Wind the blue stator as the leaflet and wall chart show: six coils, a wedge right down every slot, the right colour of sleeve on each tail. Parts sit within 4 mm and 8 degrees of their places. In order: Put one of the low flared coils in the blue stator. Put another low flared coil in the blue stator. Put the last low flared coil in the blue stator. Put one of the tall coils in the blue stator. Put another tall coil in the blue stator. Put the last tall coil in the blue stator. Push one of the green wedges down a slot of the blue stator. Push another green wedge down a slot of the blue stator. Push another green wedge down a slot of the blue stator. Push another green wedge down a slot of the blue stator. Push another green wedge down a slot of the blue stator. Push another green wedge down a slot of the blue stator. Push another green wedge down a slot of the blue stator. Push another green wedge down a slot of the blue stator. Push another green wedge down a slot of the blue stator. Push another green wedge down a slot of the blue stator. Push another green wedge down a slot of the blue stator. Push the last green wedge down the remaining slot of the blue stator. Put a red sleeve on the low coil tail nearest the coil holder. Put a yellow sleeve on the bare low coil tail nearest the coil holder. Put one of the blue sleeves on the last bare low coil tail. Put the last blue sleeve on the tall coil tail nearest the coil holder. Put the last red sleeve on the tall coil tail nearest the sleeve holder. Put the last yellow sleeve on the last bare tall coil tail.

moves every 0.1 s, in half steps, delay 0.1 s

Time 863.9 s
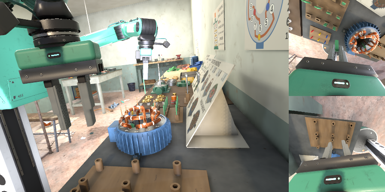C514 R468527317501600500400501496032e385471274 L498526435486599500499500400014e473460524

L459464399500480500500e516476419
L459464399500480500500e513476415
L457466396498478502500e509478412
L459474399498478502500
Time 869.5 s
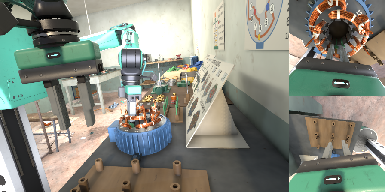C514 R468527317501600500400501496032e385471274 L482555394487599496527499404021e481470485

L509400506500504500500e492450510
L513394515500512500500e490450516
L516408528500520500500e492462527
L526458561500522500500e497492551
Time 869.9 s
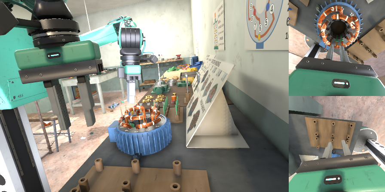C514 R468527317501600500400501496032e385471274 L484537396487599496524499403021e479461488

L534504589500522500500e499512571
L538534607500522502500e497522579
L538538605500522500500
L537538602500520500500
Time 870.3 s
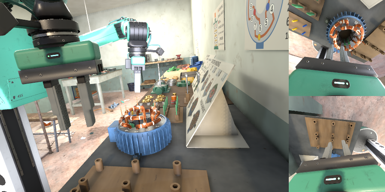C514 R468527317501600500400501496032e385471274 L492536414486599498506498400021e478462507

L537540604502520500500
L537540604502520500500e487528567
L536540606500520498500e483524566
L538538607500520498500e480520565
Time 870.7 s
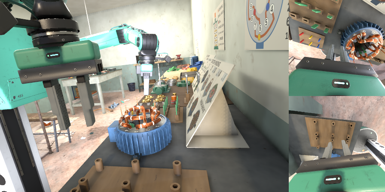C514 R468527317501600500400501496032e385471274 L499543433485599500493499400021e476467519

L535538600500520500500e482524553
L528544580500518500500e488526538
L517548553500514498500
L509548526502508498500
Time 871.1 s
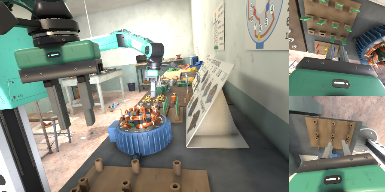C514 R468527317501600500400501496032e385471274 L507552453486599502479499402021e472471531

L502542509
L500530500
L498518500
L498508502
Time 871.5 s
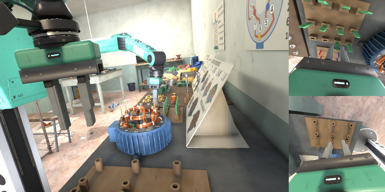C514 R468527317501600500400501496032e385470274 L509561456486599503475500403021e472476532

hold
hold
hold
L498498502500500500479
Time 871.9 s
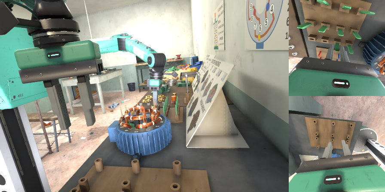C514 R468527317501600500400501496032e385470274 L508562456486599503475500403021e472476531

hold
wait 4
L498496500
L498492500
L498472498
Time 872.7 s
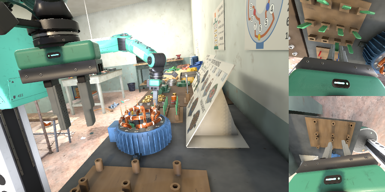C514 R468527317501600500400501496032e385470274 L508562456486599503475500403014e472476531

L498440500e495472505
L494412490498500500500e496460499
L485400476e498456491
L476408452e506458473
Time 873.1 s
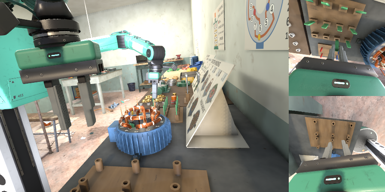C514 R468527317501600500400501496032e385471274 L508551455487599503475500403014e471471533

L467424427e515464452
L460440411e520470437
L455444404e519472431
L455446406e518474428
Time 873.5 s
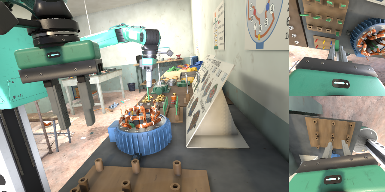C514 R468527317501600500400501496032e385471274 L502535441487599503475500403014e473463525

L455446408e514472425
L457448409e513474423
L455446406e510476418
L457452409e506476417
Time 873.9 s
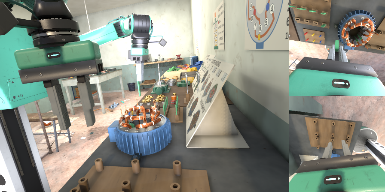C514 R468527317501600500400501496032e385471274 L493524421487599503475500403014e476456509

L457466409500500502500e504484415
L463498424e506500428
L474546451e509524449
L486580479e512542472
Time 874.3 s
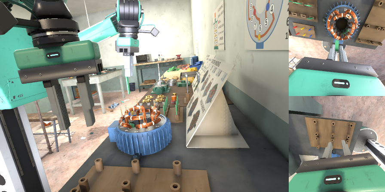C514 R468527317501600500400501496032e385470274 L484518402486599504475500403014e477452493

L493588494e513550487
L498574502e510540490
L498556502
L498538502
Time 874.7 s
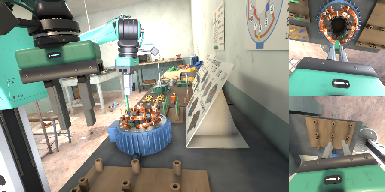C514 R468527317501600500400501496032e385471274 L482535399486599503475500403014e479461488

L497524503
L499514504
L500506502
hold
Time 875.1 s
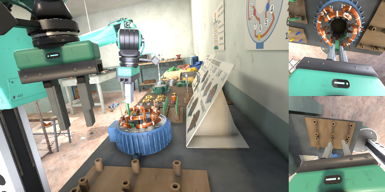C514 R468527317501600500400501496032e385470274 L482541399486599503475500403014e480464488

hold
hold
L497504505
L495508505500500498500
L495512505
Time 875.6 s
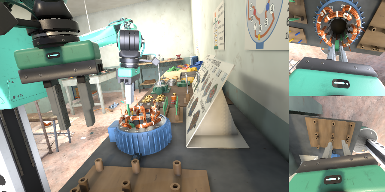C514 R468527317501600500400501496032e385470274 L482542399486599503475500403014e480464488

L497512503
L499514504
L500514502
L498508502
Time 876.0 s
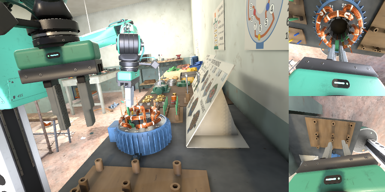C514 R468527317501600500400501496032e385470274 L482545400487599504475500403014e480466488

hold
hold
L498508502
L498522502
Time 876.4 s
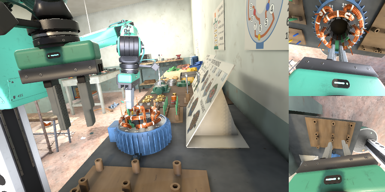C514 R468527317501600500400501496032e385470274 L482546400487599504475500403014e480467487

L500536502500500500500e503518488
L500544502
L498540502
L498530502
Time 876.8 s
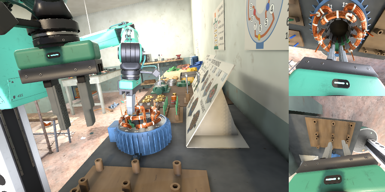C514 R468527317501600500400501496032e385470274 L482553399486599504475501403014e481469486

L500514502
hold
hold
hold
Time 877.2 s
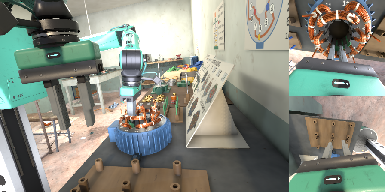C514 R468527317501600500400501496032e385470274 L482557399487599504475500403014e481472485

L499498504500500500510
L499498504500500500507
hold
L498498502
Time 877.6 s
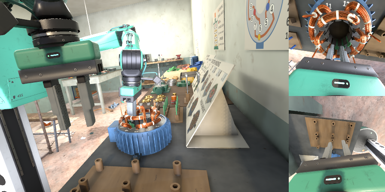C514 R468527317501600500400501496032e385470274 L482557399486599504475501403021e481472485

L500486502
L502464500
L504434501
L506408499e493454503
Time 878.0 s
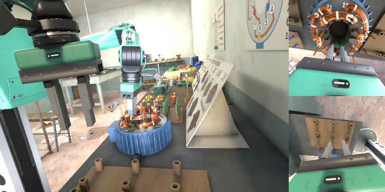C514 R468527317501600500400501496032e385470274 L483553399487599504475501403021e481471486

L513396507e490444508
L517402518
L526436542
L535486573
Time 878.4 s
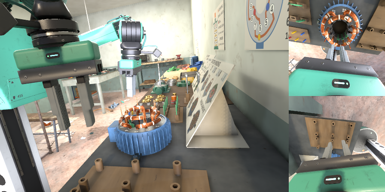C514 R468527317501600500400501496032e385471274 L486533401487599504475500403021e479460489

L540526597e498514575
L543540604
L543540602
L541542601500500500500
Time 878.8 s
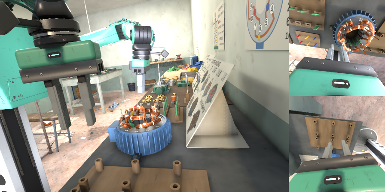C514 R468527317501600500400501496032e385471274 L495537420486599504475500403021e478461504

L542540599e487524571
L540544597e486524563
L531552574498500498500e490528545
L515564542e498532520
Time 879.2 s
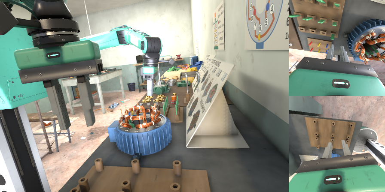C514 R468527317501600500400501496032e385470274 L504548442487599503475499403021e475468523

L505566515
L500554502
L498538500500500500500
L498524502
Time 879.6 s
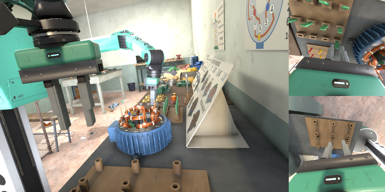C514 R468527317501600500400501496032e385471274 L505560444487599503475499403021e476474523

L498514502
hold
L500500502
hold
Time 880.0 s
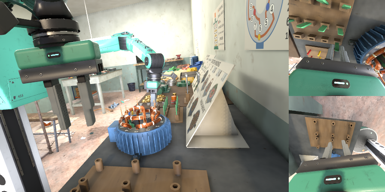C514 R468527317501600500400501496032e385471274 L505562444487599503475499403021e476476522

hold
hold
L500498500
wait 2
L498498500
hold
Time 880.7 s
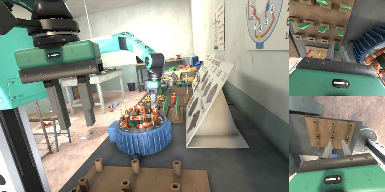C514 R468527317501600500400501496032e385471274 L505562443487599503475499403021e476476522

hold
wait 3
L498500500
hold
hold
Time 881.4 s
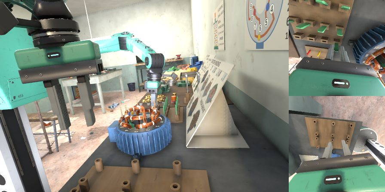C514 R468527317501600500400501496032e385471274 L505563443487599503475499403021e476476522

hold
L498498502502500498479
hold
L498498502500500500500
hold
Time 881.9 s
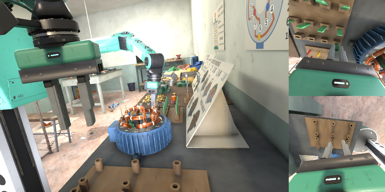C514 R468527317501600500400501496032e385471274 L505563443487599504475500403014e476476521

L500498502
hold
L498496502
L498492502
L498472502
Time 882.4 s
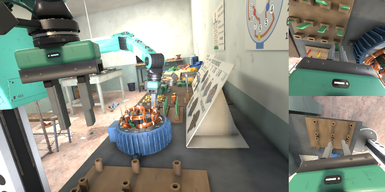C514 R468527317501600500400501496032e385471274 L505562443487599503475500403014e476476521

L500440502e495468505
L497412497500506500500e496458499
L488400487500512500500e495452495
L479402465500518500500
